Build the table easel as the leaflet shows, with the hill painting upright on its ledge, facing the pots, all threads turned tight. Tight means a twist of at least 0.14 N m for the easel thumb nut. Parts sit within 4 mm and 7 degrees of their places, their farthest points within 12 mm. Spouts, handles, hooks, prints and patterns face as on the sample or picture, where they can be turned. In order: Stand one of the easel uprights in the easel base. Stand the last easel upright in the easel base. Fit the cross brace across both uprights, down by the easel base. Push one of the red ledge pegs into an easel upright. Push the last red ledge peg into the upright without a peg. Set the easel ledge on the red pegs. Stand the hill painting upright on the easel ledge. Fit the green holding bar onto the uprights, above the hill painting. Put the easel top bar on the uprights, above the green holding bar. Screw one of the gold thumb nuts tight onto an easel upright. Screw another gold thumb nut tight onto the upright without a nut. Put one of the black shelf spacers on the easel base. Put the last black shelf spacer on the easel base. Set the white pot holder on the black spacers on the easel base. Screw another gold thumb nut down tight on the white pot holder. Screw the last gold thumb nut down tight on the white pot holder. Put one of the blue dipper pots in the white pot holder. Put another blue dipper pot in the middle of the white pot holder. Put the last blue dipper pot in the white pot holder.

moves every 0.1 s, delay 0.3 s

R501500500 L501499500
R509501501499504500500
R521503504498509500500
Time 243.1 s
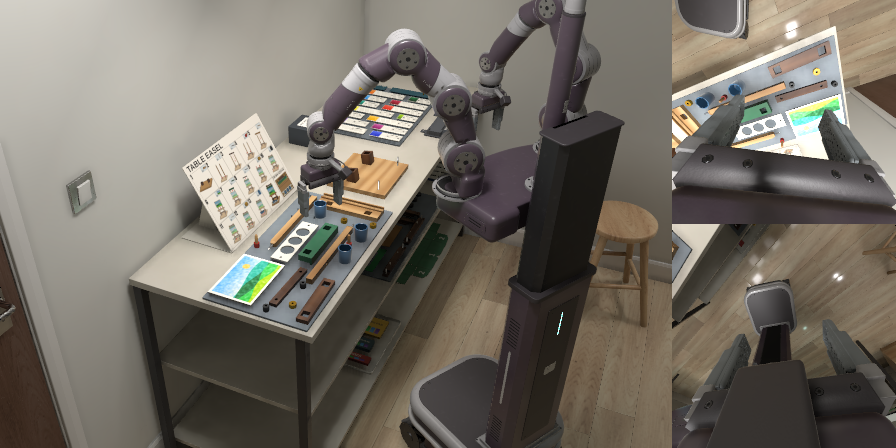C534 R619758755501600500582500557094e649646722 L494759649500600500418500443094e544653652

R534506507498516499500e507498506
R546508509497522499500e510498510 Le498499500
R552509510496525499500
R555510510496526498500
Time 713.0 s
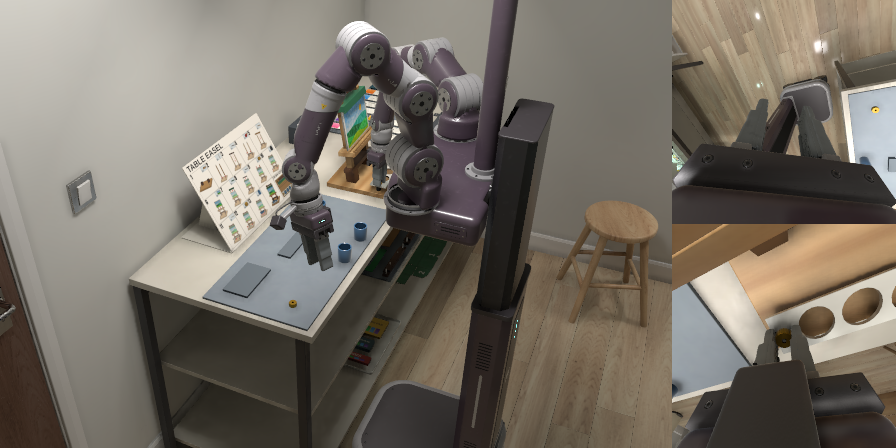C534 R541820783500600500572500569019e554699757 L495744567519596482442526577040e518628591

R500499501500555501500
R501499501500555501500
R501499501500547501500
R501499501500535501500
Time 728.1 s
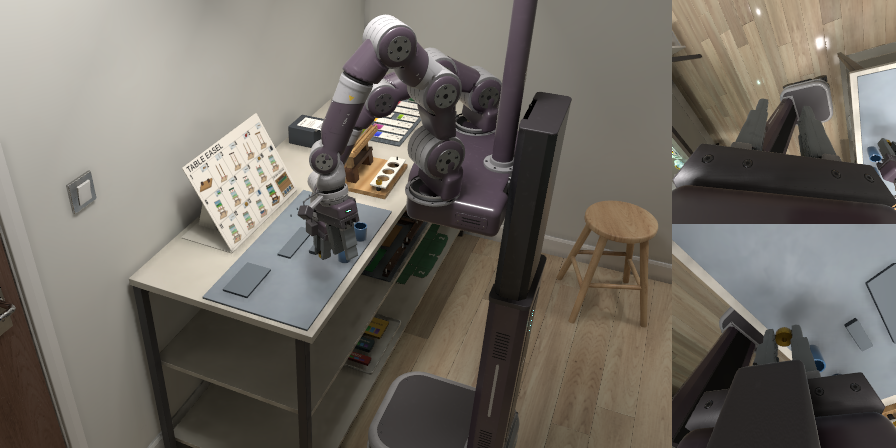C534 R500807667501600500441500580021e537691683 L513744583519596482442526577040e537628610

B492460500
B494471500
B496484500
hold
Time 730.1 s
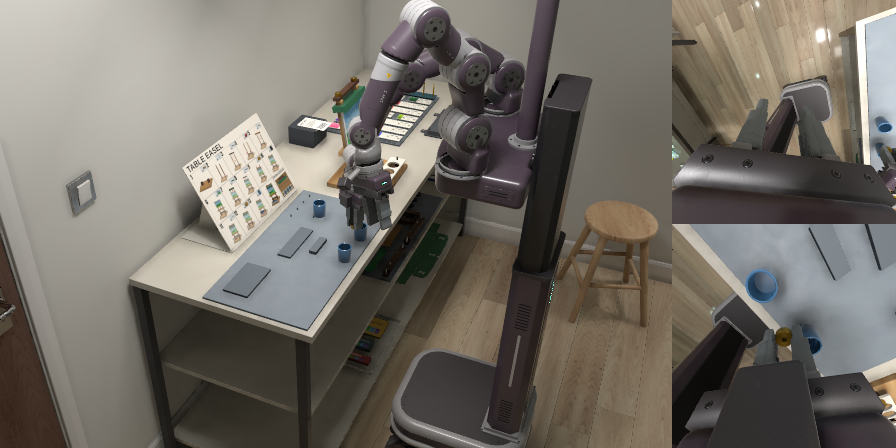C534 R521808704500600500433500574021e551687714 L530744607519596482442526577040e552628631

R518501554501488500500
R518501555501488500500
R519501555501488500500
R519500554501488500500
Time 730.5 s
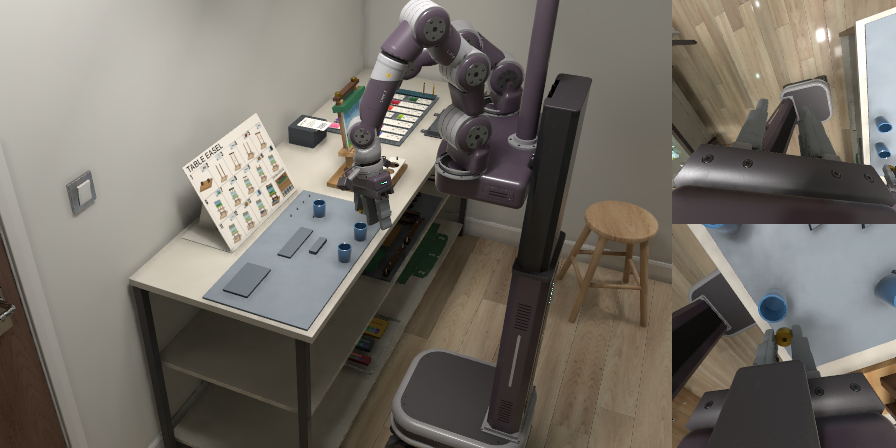C534 R528808726500600499421501562021e551684730 L530744607519596482442526577040e552628631

R518501554501488500500
R518501555501488500500
R519501555501489500500
R519501555501488500500
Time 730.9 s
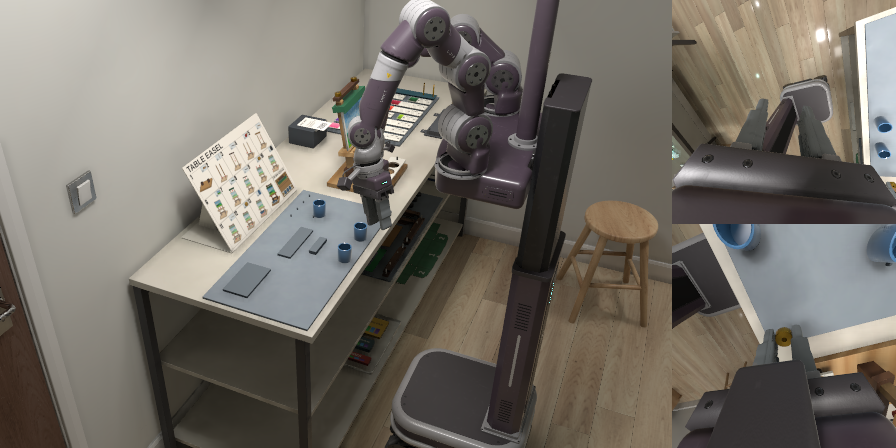C534 R535809749500600499411501546021e555684748 L530744607519596482442526577040e552628631

R519501555501488500500
R518500555501488500500
R518500554501488500500
R518501554501488500500
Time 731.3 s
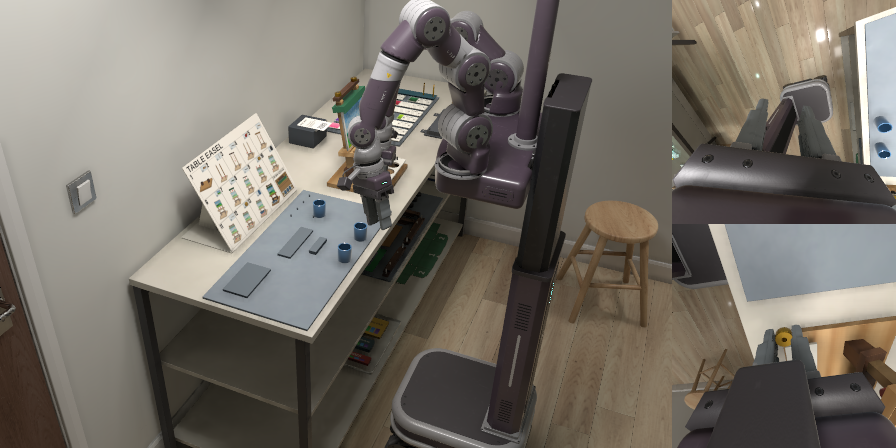C534 R542810772500600499405501530021e561685765 L530744607519596482442526577040e552628631

R518501554501488500500
R519500554501488500500
R519500554501488500500
R518500552501489500500
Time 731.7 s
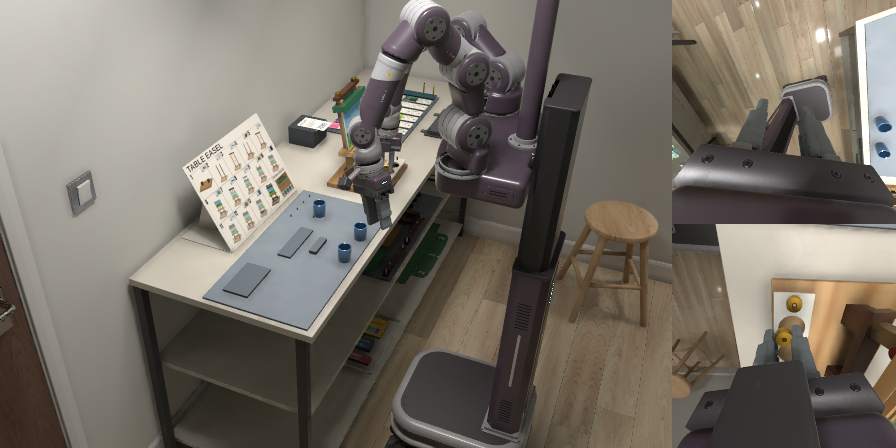C534 R549810794500600499401500513021e570688780 L530744607519596482442526577040e552628631

R516500549501490500500
R513500539502492500500
R509500527501494500500
R505499513
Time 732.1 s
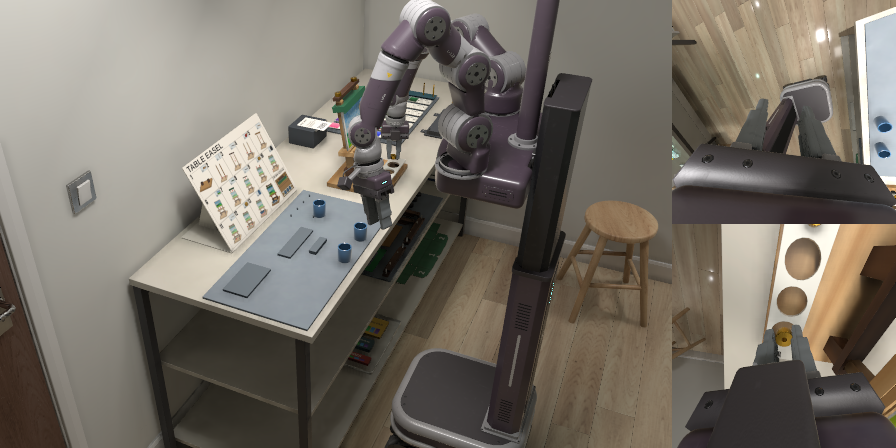C534 R557811817500600499400500496021e578693791 L530744607519596482442526577040e552628631

R502498504501499500500
hold
R500499499
hold
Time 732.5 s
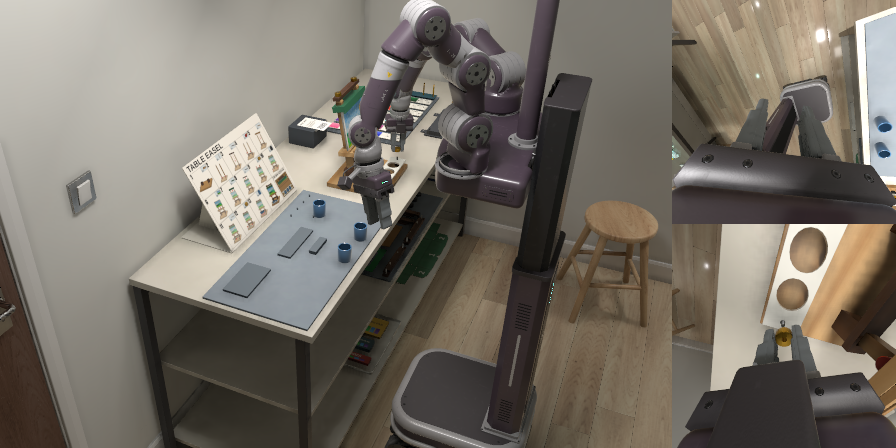C534 R560811827500600499401500489021e581696794 L530744607519596482442526577040e552628631

hold
R501505499
R501511498500500499500
R500512498
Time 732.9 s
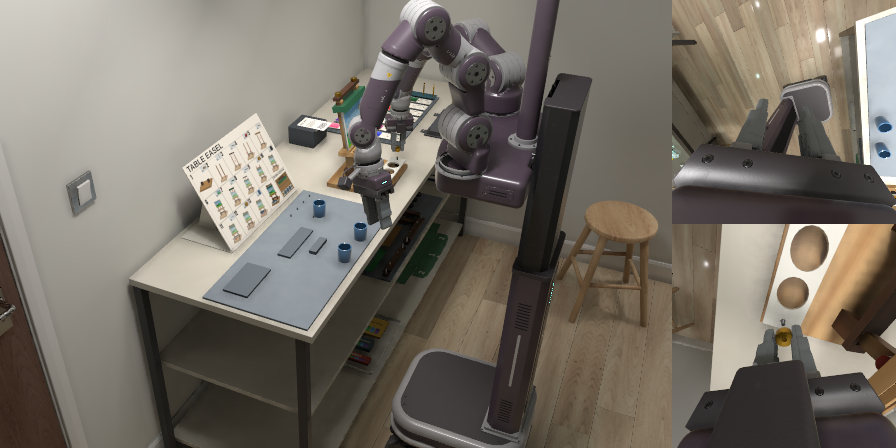C534 R559811827500600500401500488021e581696793 L530744607519596482442526577040e552628631

R500508499
R501504499
R501501499
hold
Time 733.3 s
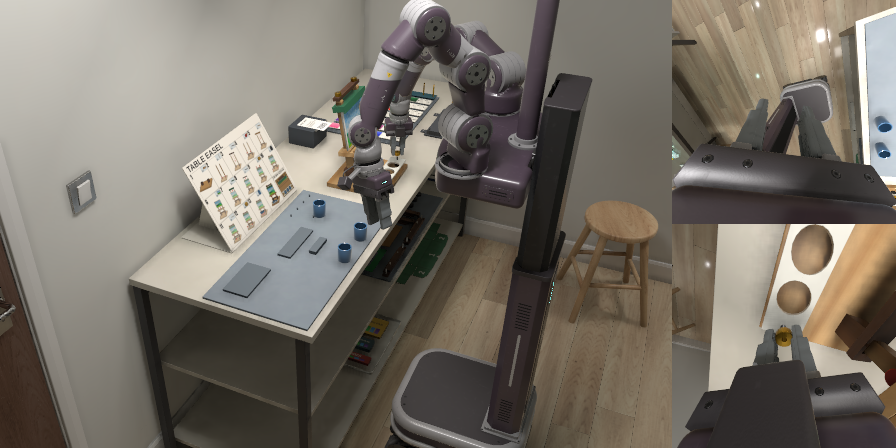C534 R559816826501600500401501488021e580701793 L530744607519596482442526577040e552628631

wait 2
R500501500
R500503500
R500504499
R501505499
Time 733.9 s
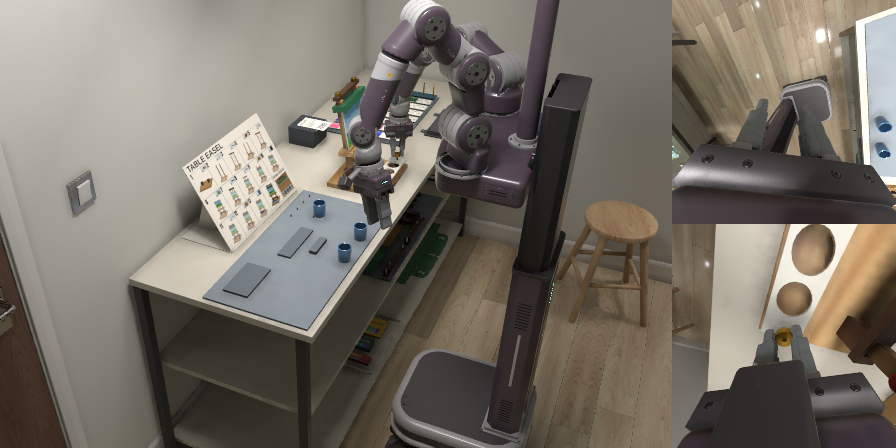C534 R559816826501600500401501488021e580701793 L530744607519596482442526577040e552628631

R501499499
hold
hold
hold
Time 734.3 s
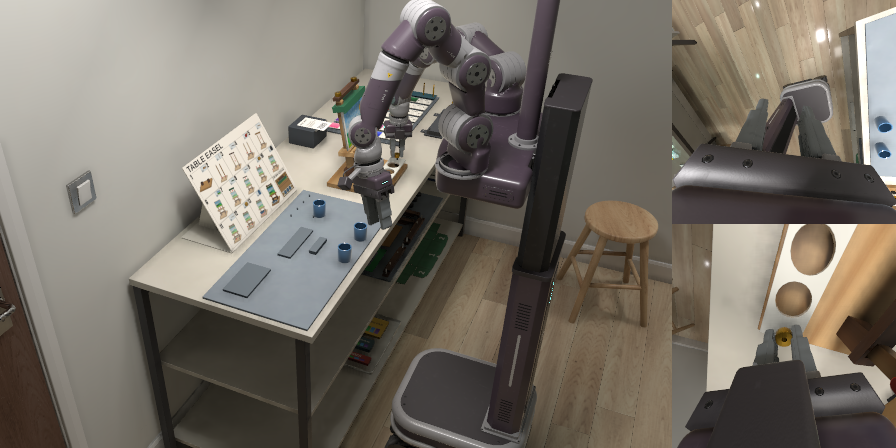C534 R559817826501600500401501488021e580702793 L530744606519596482442526577040e552628631

hold
hold
R502498499
R502497499
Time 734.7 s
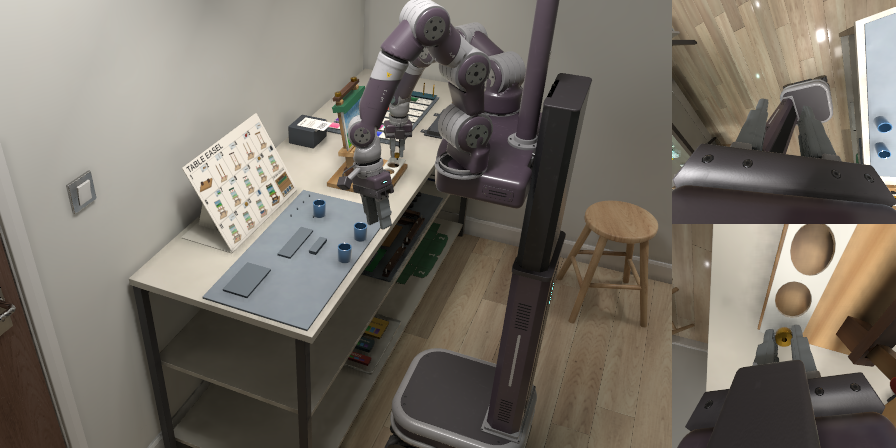C534 R559817826501600500401501488021e580702793 L530744607519596482442526577040e552628631

R502497500500500501500
hold
hold
hold
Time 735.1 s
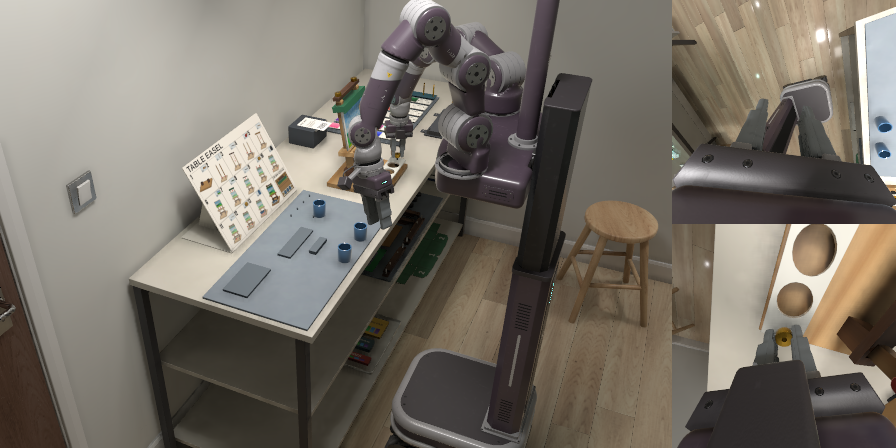C534 R560817826501600500401501488021e581701794 L530744607519596482442526577040e552628631

R500500499
R500502499
R501503499
R501504500
R501505499
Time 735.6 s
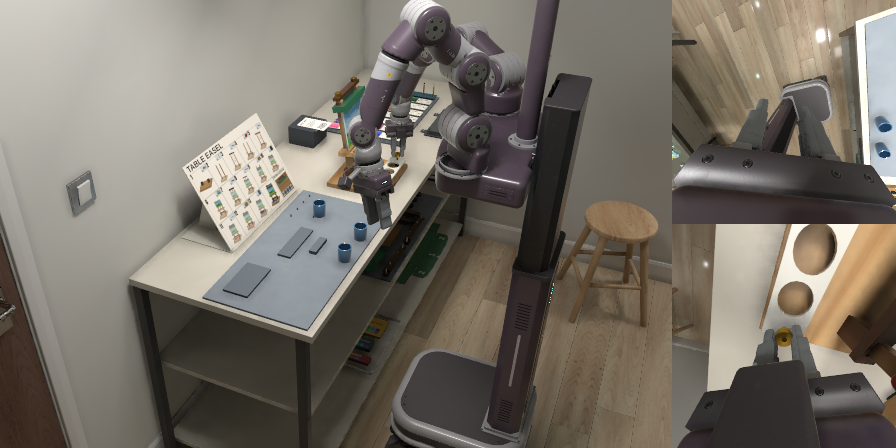C534 R560817826500600500401500488021e581702794 L530744607519596482442526577040e552628631

R501504499
R501503499
R501499499
hold
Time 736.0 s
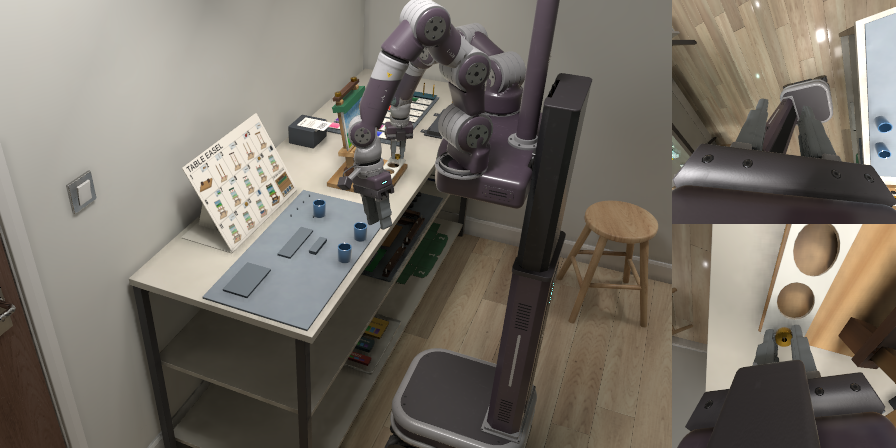C534 R560819826500600500401500488021e581704794 L530744607519596482442526577040e552628631

hold
hold
hold
hold
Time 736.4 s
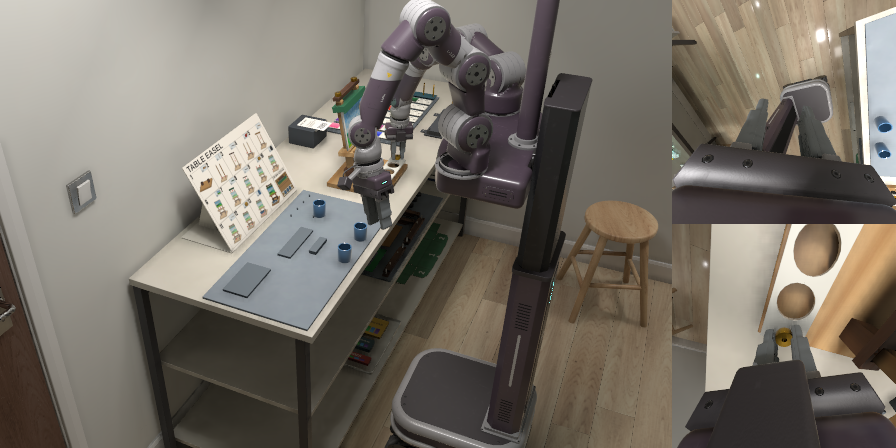C534 R560819826500600500401500488021e581704794 L530744607519596482442526577040e552628631

R501499499500522500500
R501499499500545500500
R501499499500554500500
R500499499499555500500
R500499499499555500500
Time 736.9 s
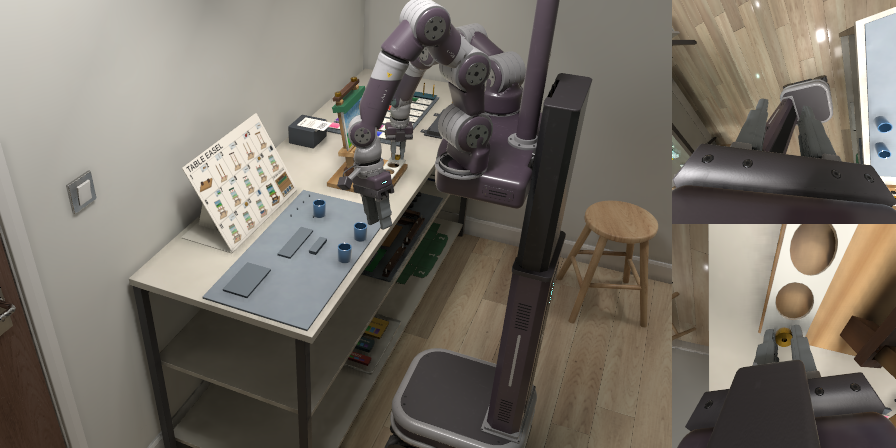C534 R560819826500600500400500501021e581704794 L530744607519596482442526577040e552628631

R500499499500555500500
R500499500500555500500
R500499500500555500500
R500499500500555500500
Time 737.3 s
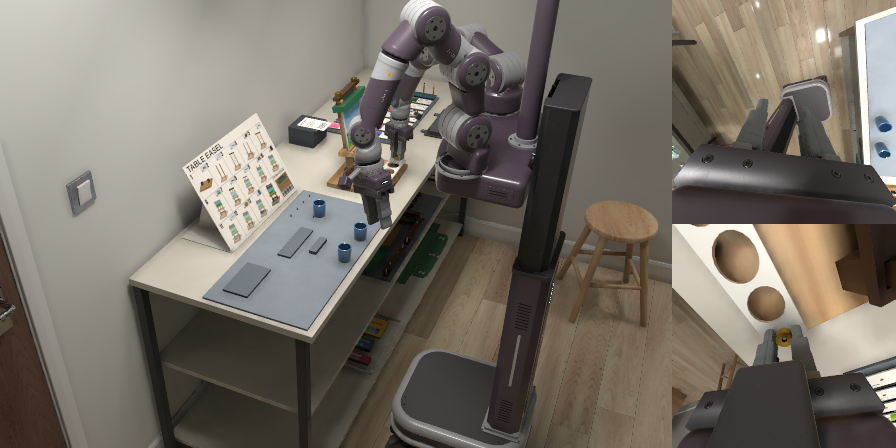C534 R560819826500600500440500580021e581704794 L530744607519596482442526577040e552628631

R500499500500555501500
R500499500500556501500
R500499500500555500500
R500499500500555500500
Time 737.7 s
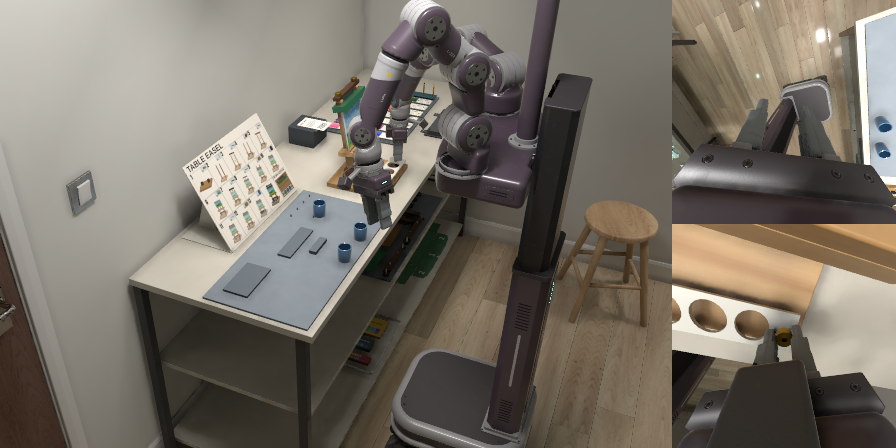C534 R560819826501600500517500599021e581704794 L530744607519596482442526577040e552628631

R500499500500555501500
R500499500500555501500
R500499500500555500500
R500499501500555500500
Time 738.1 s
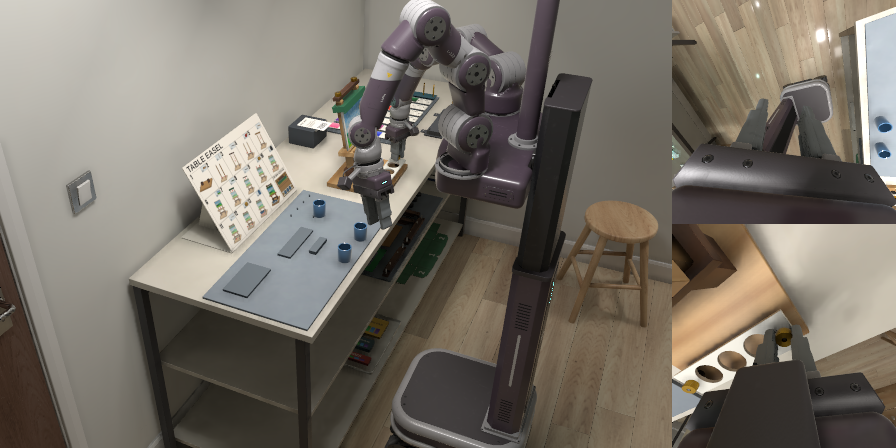C534 R560819826501600500584500555021e581704794 L530744607519596482442526577040e552628631

R500499501501555501500
R501499501501556501500
R501499501500555500500
R501499500500555500500
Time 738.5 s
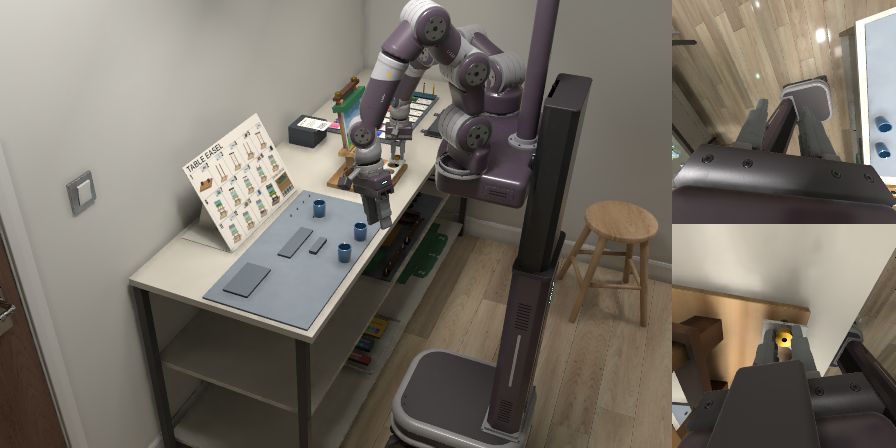C534 R560819826501600499597499476021e581704794 L530744607519596482442526577040e552628631

R501499500501555500500
R501499500500555500500
R501499500500555500500
R501499500501555500500
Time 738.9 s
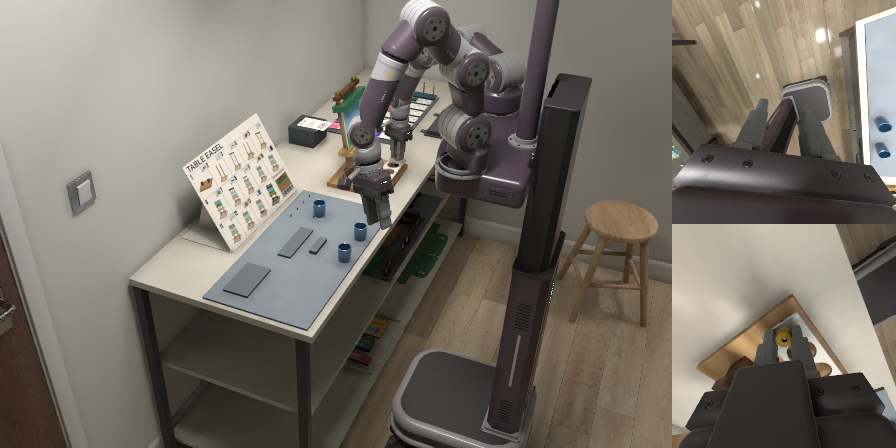C534 R560819826500600499549499413021e581704794 L530744607519596482442526577040e552628631

R501499500500553500500
R501499500500539500500
R501499500501522500500
R501499500500510500500
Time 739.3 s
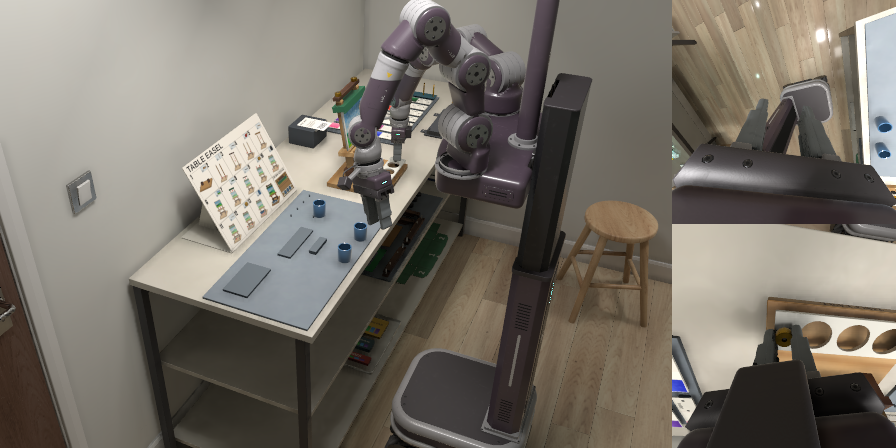C534 R560819826500600500470500405021e581704794 L530744607519596482442526577040e552628631

hold
hold
R501499500501500500510
hold
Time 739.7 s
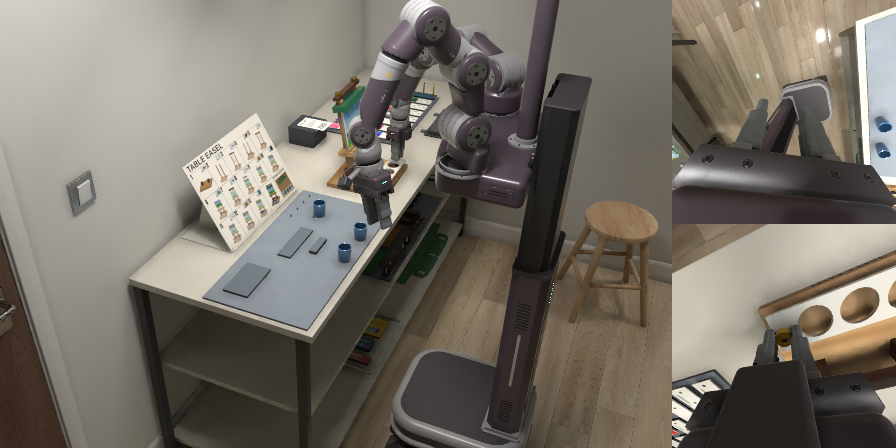C534 R560819826500600499442500418021e581704794 L530744607519596482442526577040e552628631

hold
hold
R501500499500496500500
R501500499500478500500
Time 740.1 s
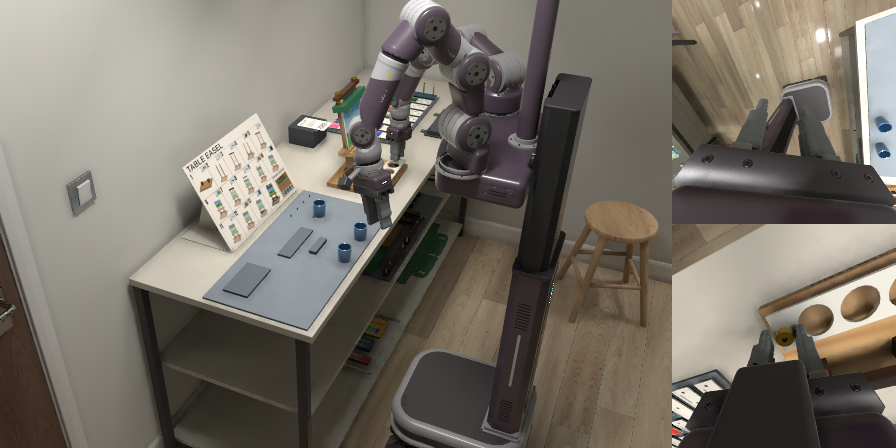C534 R560819826500600500442500418031e581704794 L530744607519596482442526577040e552628631

R501499499500458500500
R500499499500449500500
R500499499500447500500
R501499500500447500500
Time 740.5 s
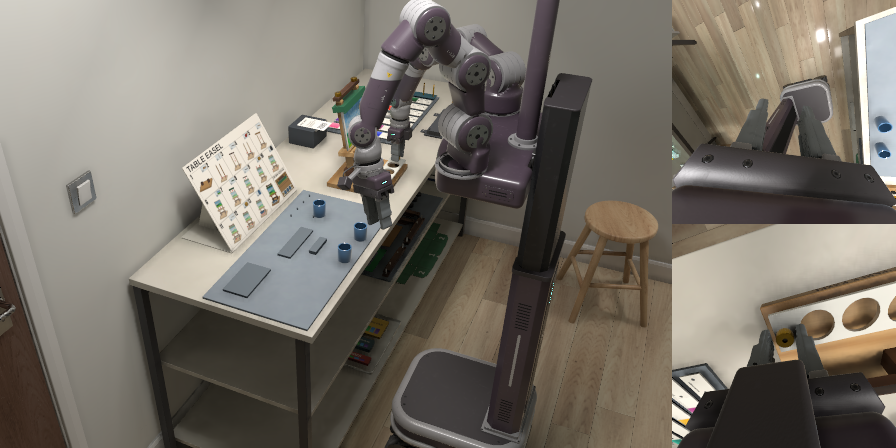C534 R560820826500600500471500404031e581704794 L530744607519596482442526577040e552628631

R501499500500447500500
R501499499500448500500
R501499499500448500500
R501499499500447500500
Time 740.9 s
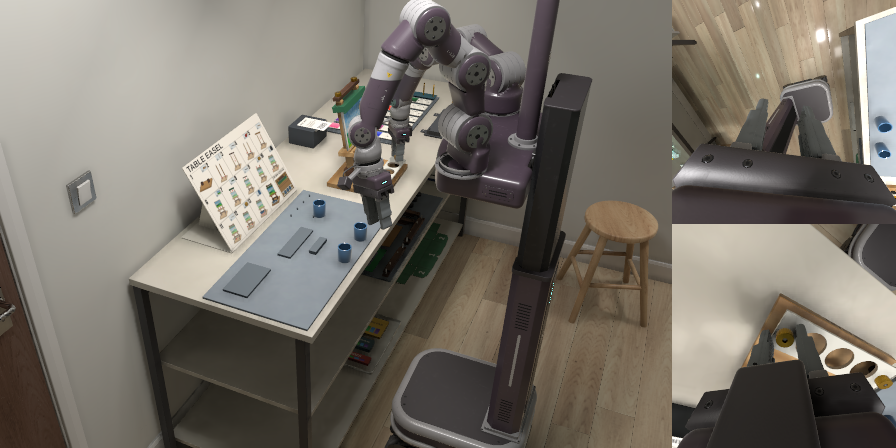C534 R560820826500600500547500412031e581704794 L530744607519596482442526577040e552628631

R500499500500447500500
R500499500500447500500
R501499499500448500500
R501499499500448500500
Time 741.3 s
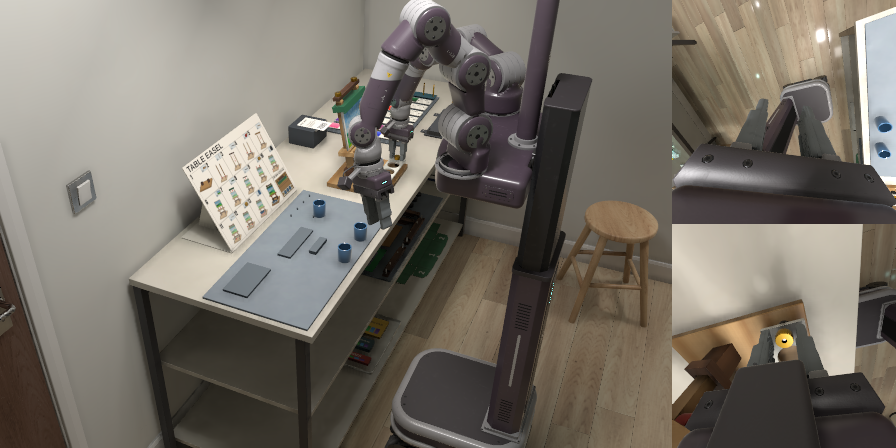C534 R560820826500600500596500471031e581704794 L530744607519596482442526577040e552628631

R501499499500447500500
R501499500500447500500
R501499500500447500500
R500499499501447500500
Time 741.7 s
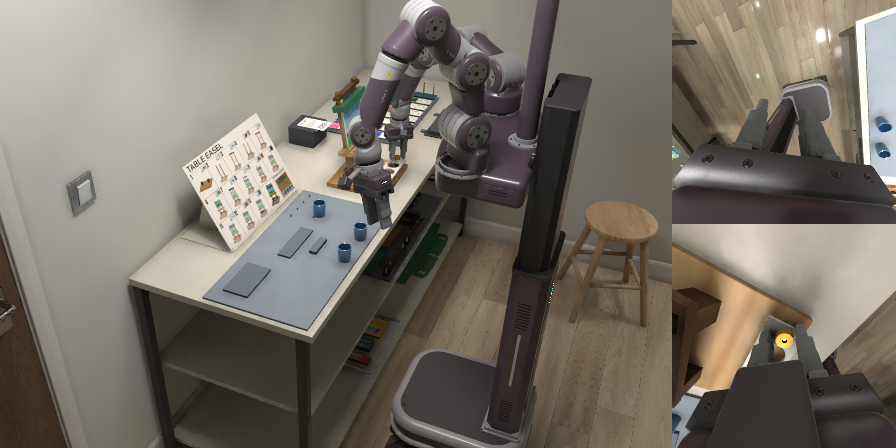C534 R560820826500600500588500547031e581704794 L530744607519596482442526577040e552628631

R500499499501448500500
R501499499500448500500
R501499500500447500500
R501499500500447500500
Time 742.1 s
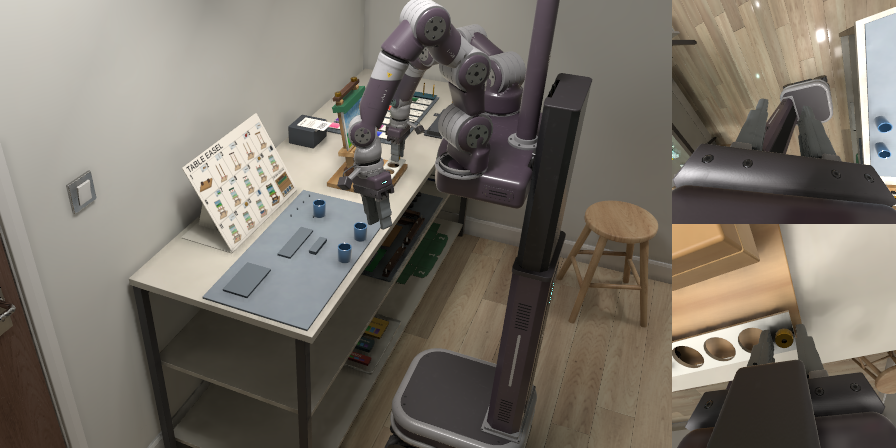C534 R560820826500600500529500596031e581704794 L530744607519596482442526577040e552628631

R501499500500448500500
R501499499500448500500
R500499499501447500500
R500499499501447500500
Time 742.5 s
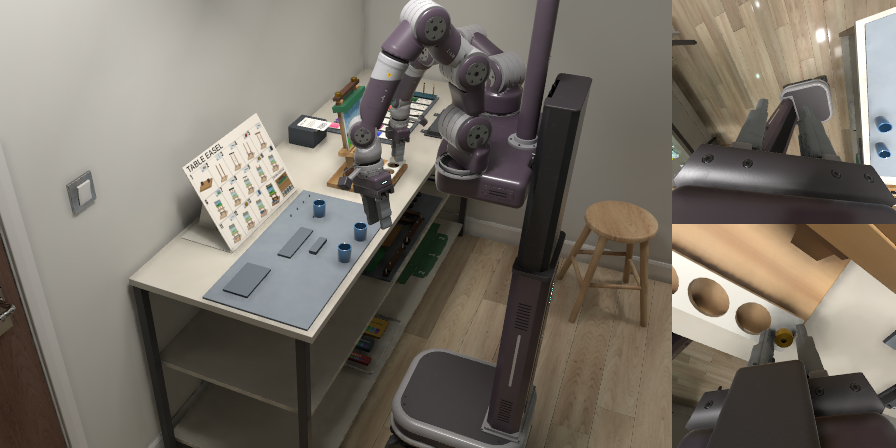C534 R560820826500600499453501588031e581704794 L530744607519596482442526577040e552628631

R501499500500447500500
R501499500500448500500
R501499500500452500500
R500498499500469500500
